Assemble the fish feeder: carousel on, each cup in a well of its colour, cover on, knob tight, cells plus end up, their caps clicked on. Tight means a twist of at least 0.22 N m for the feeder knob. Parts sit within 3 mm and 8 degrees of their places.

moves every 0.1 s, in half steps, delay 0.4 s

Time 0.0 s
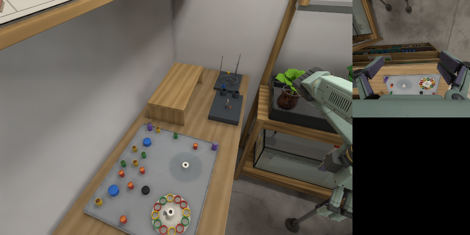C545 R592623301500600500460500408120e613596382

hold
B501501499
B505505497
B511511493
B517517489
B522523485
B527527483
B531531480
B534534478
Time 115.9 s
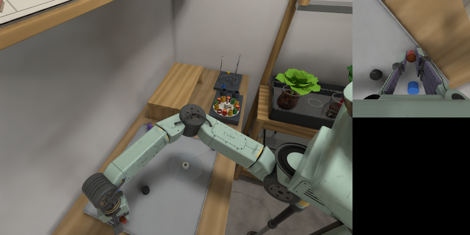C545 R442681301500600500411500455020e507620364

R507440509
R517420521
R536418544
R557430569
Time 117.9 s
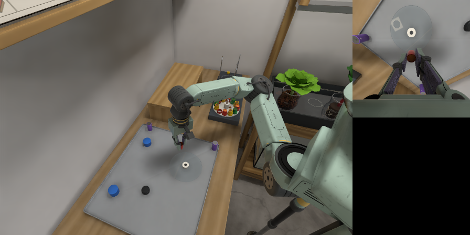C545 R501659374499600500411499454020e584617405

R586500603e587510474
R586502603e577504471
R584500603e568488465
R584500601e557494470
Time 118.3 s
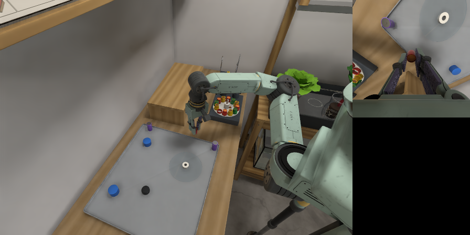C545 R519659396500600500412499453020e608616401

R584502603
R582504601
R572506587
R553510566
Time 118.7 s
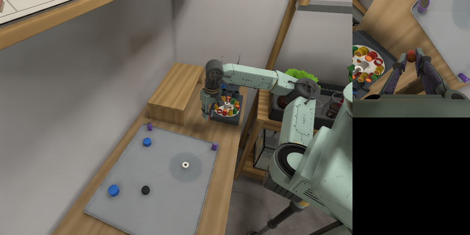C545 R534659414500600499412500453020e619616396

R534516543
R517518521
R505512507
hold
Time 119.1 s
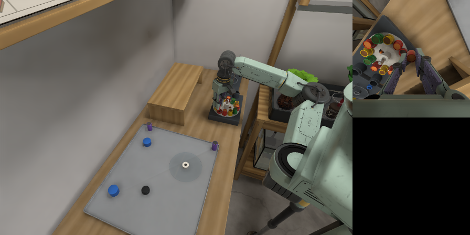C545 R551660435500600499412499453020e628620393

hold
hold
R498512502
R498524502
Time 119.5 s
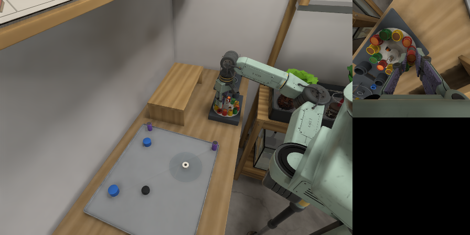C545 R553663438500600500412500453020e629621392

R498532502
R500530500
R500526500
R500522500
R500514500
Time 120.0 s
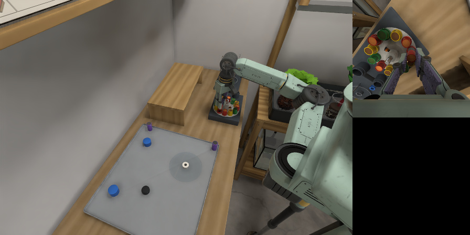C545 R553666438500600500412500453020e629623393

hold
hold
R500500500500500500510
hold
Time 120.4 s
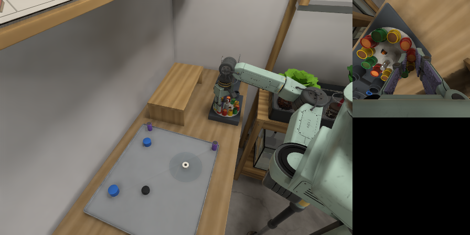C545 R553671438500600500412500453020e630626393

hold
hold
R500492500
R500478500
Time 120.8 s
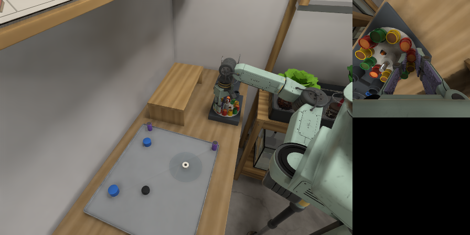C545 R553671438500600500412500453021e630626393

R494462489
R480450471
R462452442500498500515
R444466415
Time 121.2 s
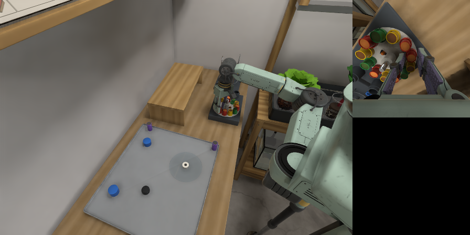C545 R553671438500600500412500453030e630625393

R430482395
R425492386e473474508
R427498387e464472511
R427500387e453474516
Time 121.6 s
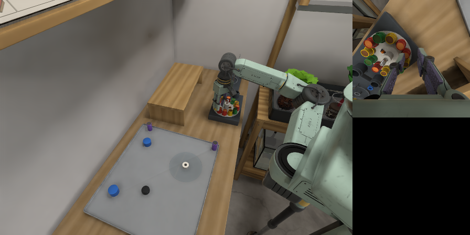C545 R548661430500600501412500453033e627619393

R424500384e443472518
R423500386e433470519
R425502386e425468517
R425506386e411486526
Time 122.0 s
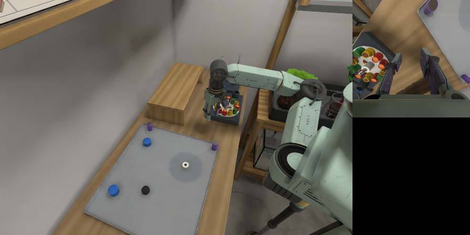C545 R533659407500600501412501453045e620613395

R425518386e396510532
R427534388
R439552406
R454570429
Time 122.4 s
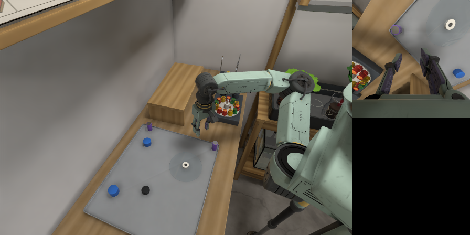C545 R520659386500600501412501453045e609608397

R472572458
R486558482
R495534495
hold
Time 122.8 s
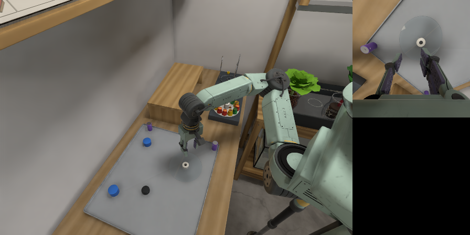C545 R505667362501600501412501453045e583609402

R500504500
hold
hold
R500516502
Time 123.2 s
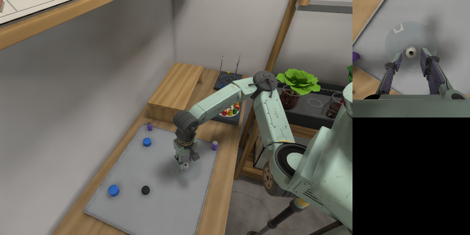C545 R502678358500600500412501453045e580612403

R500530502
R500532500
R500522500500500500460
R500512500500500500460
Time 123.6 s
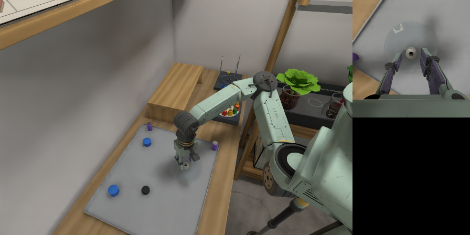C545 R502678358500600500412500453045e580612403

R500506500500500500460
R500500500500500500460
R500500500500500500466
hold
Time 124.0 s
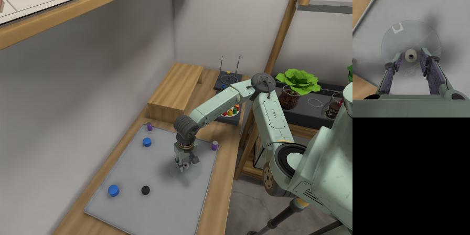C545 R502683358500600500412500453045e579614404

hold
hold
R500496500
R500484500
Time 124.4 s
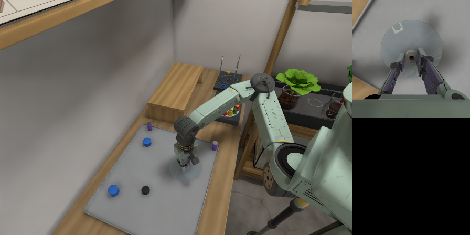C545 R502684358500600500412500453028e579615404

R500466502
R503440505
R507416509e517488496
R517398523e526500500
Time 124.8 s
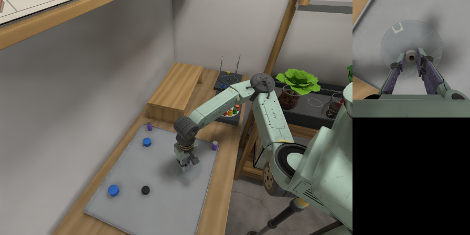C545 R502684358500600500412500453027e579615404

R529392540e541496498
R547408563e570482488
R561432584e589484483
R571462599e595508485
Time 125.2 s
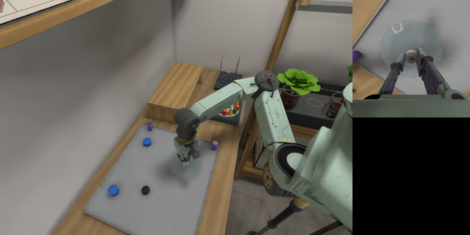C545 R503672359500600500412500453027e582612403

R575482608e595528487
R579498610e594526481
R577500608e590498466
R577500608e583486459
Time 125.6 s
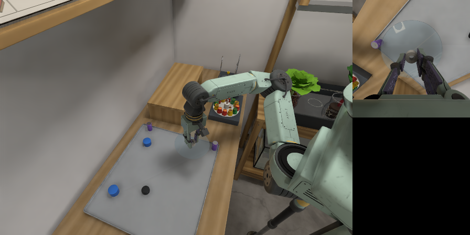C545 R513652373499600500412499452027e600611401

R579500608e569502468
R579502610e557506472
R579502610e547492468
R579500610e536492473
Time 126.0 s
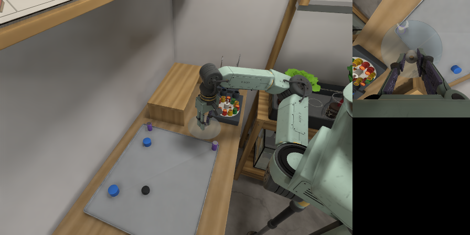C545 R529651396500600500412500452027e618612395

R578500606e526508486
R577504608e519518495
R574510604e510518499
R562518588e506518503
